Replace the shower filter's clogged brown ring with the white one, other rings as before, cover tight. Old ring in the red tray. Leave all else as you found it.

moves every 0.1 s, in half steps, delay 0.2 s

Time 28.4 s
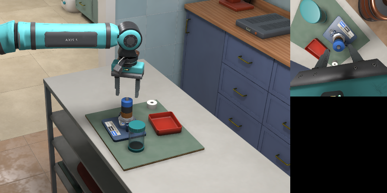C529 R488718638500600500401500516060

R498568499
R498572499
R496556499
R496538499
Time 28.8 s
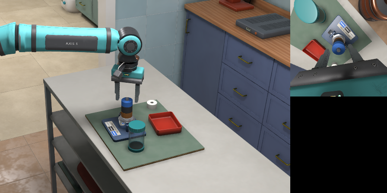C529 R488726638500600500401500516060

hold
R498506499
hold
R497500501500500500479
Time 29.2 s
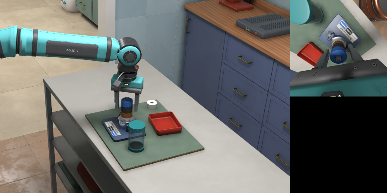C529 R488733637500600500401500516060

R497498501
hold
hold
R498492499
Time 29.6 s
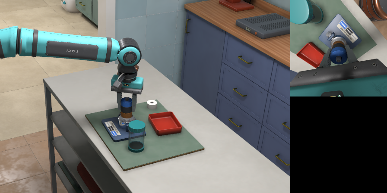C529 R488733638500600500401500516041

R498470499500500500496
R498442499
R498416499
R498402499
R499404502
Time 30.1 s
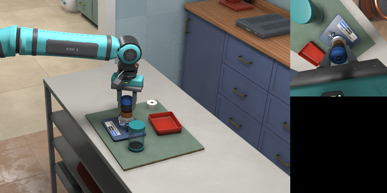C529 R488728638500600500401500516041

R501420509
R508462529500508500500
R514504551500516500500
R521548571500528500500
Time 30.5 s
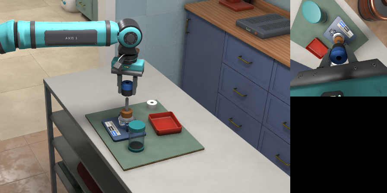C529 R488714638500600500401500516041

R526574581500538500500
R527592584500544500500
R526600581501546498500
R523602578501546498500
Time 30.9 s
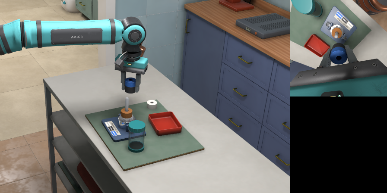C529 R492721650499600500406500533041

R520604573501544498500
R519604566501538498500
R515598553500530500500
R510578534500518500500
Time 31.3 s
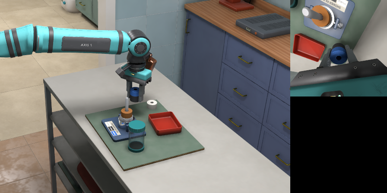C529 R496737662500600500416500555041

R504552517
R500528504
hold
hold
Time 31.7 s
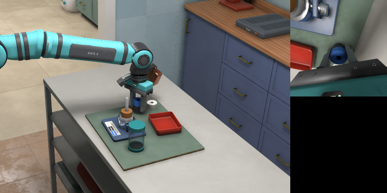C529 R498753670500600499425500566041

hold
R498498499500500500519
hold
hold
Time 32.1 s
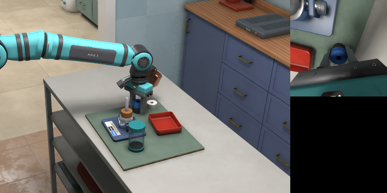C529 R498753670500600500425500566050

hold
R499482497
R499456497
R499430497
R496416494
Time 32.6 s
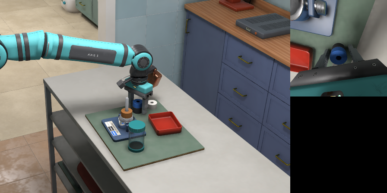C529 R498753670500600500425500566060

R491412479
R484410455
R475412428
R468414408
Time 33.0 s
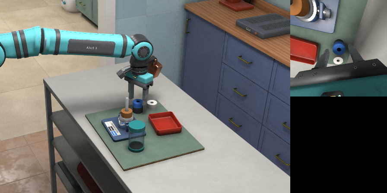C529 R498741669500600500425500566060

R464420395
R462428390
R464444395500500500500
R469462410
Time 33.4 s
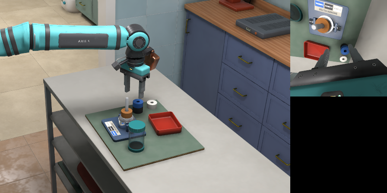C529 R493725653500600500425500566060

R478478437
R486490466
hold
R497498497
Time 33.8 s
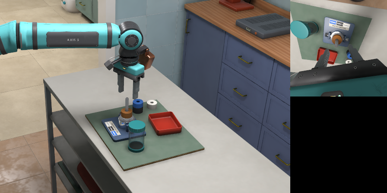C529 R488719639500600500425500566060

hold
hold
R498516499
R500538500
R500564500
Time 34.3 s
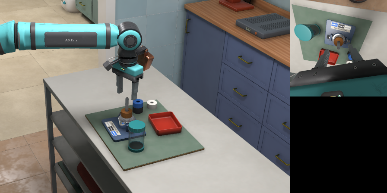C529 R488718638500600500425500566060

R500578500
R497578501
R496568500
R496548499
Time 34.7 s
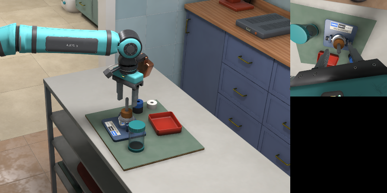C529 R488729638500600500425500566060

R498532499
R498516499
hold
hold
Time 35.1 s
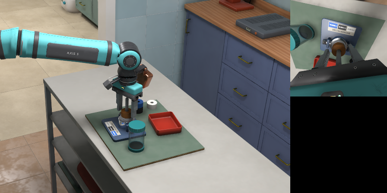C529 R488738638500600500425500566060

R498498499
R498498499500500500476
hold
hold
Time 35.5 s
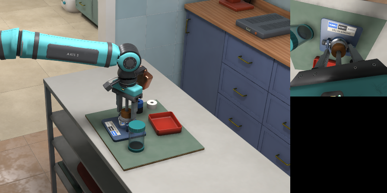C529 R488739638500600500425500566052

hold
R498494499
R498490499500500500493
R498480499500500500504
R498468499
R498466499
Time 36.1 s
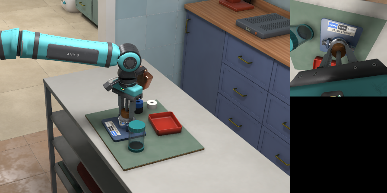C529 R488738638500600500425500566040

R498474499
R498484499
hold
hold
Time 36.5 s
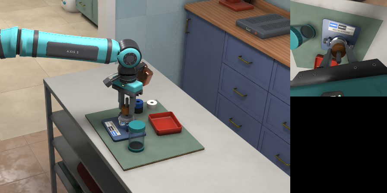C529 R488734638500600500425500566040

hold
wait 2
R498472499
R498448499
R498424499
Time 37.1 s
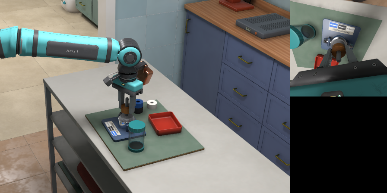C529 R488734638500600500425500566040

R498414499
R500412500
R504418501
R525448503
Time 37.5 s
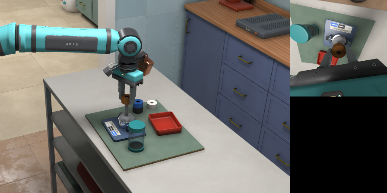C529 R488720638500600500425500566040

R549486507
R576534509500500500500
R592562511
R601582512
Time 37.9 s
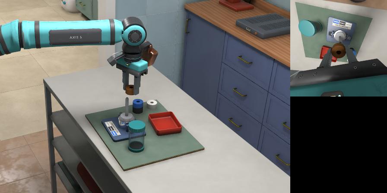C529 R495716639500600500425500566040

R600590514
R596594513
R591592510
R576582509
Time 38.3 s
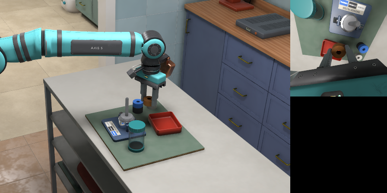C529 R512731641499600500425500566040

R558564506
R533538504
hold
hold
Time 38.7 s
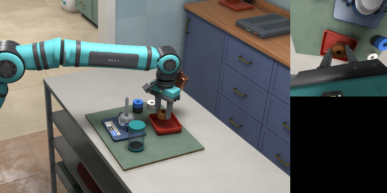C529 R523743642499600500425500566040

hold
R498524499
R500550500
R500554500
R500536500
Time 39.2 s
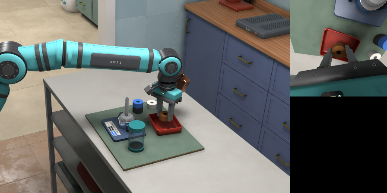C529 R524744642500600500425500566040

R496514499
hold
R498500499
hold
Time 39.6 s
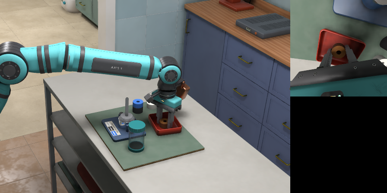C529 R524752642500600500425500566040

hold
R498500499500500500513
hold
hold
hold
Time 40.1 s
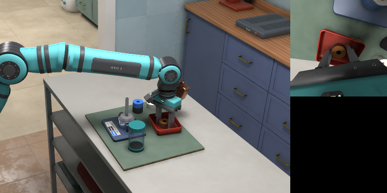C529 R524753642500600500425500566053

R498482499
R500462500
R496442509
R491434522
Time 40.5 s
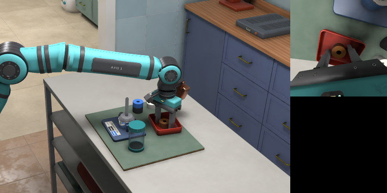C529 R524751642500600500425500566053

R483440549
R473454578
R466472601
R462490612
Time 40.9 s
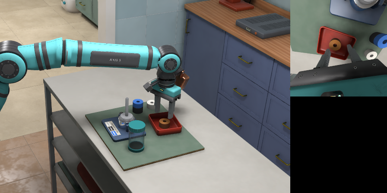C529 R522741649500600500425500566053

R463506614500500500506
R464518613
R467526599
R474530576
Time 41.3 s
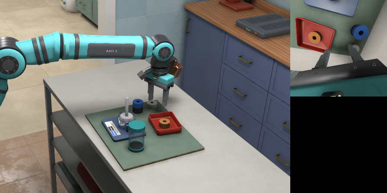C529 R516741668500600499425500566059

R483526549
hold
R495504507
hold
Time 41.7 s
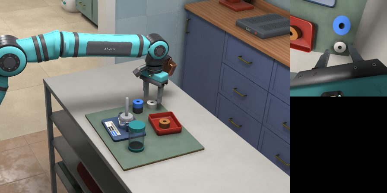C529 R513746679500600499425500566059

hold
R499518497
R499538497
R498542499
R498532499
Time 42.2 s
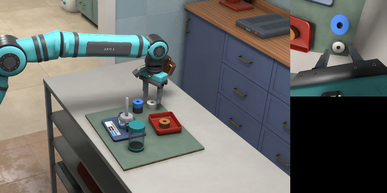C529 R513747679500600500425500566059

R496514499
R497506497
hold
hold
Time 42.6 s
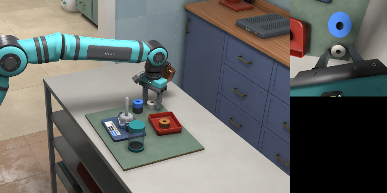C529 R512753679500600500425500566059

R498498499500500500479
hold
hold
hold
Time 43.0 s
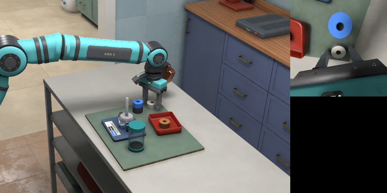C529 R512753679500600500425500566041

R499492497
R499472497501500498497
R498446495
R490420483
R479408466
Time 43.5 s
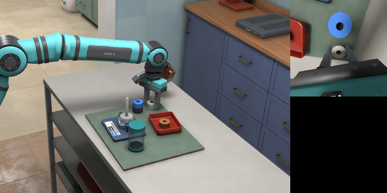C529 R513752679500600500425500566041

R467404444
R454408426
R448414415
R444420409
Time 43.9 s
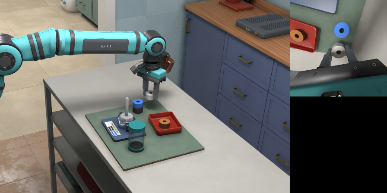C529 R509736673501600500425500566041

R442426403
R441434401499500502500
R438442397
R438456397
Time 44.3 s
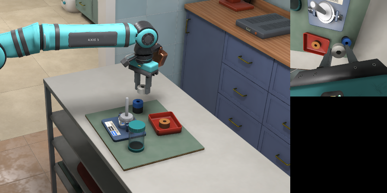C529 R501725660501600500425500566041

R445474411
R457494431
R475502460
hold
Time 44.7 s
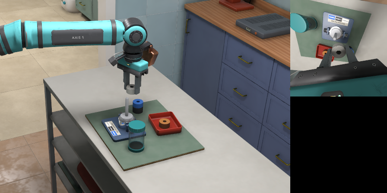C529 R490717641500600500425500566041

hold
hold
R496506499
R496514499
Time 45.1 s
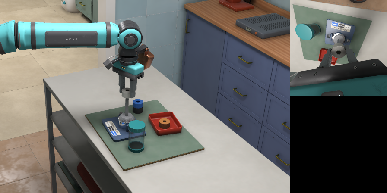C529 R488717638500600500425500566041

R496524499
R498530499
R498552499
R498572499
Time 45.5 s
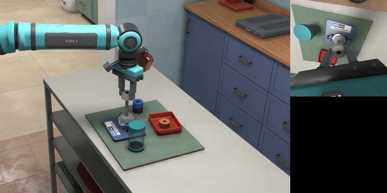C529 R488720637500600500425500566041

R498586499
R498582499
R498560499
R498534499
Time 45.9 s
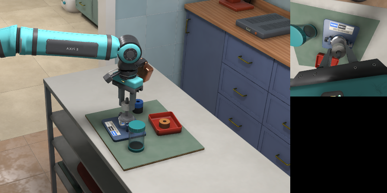C529 R488733637500600500425500566041

R498514499
hold
R498500499
hold
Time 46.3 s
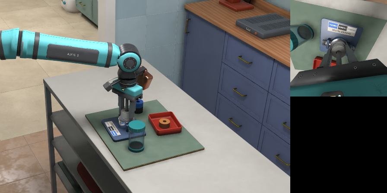C529 R488739637500600500425500566041

hold
R498500499500500500519
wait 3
R497482501
R497458501
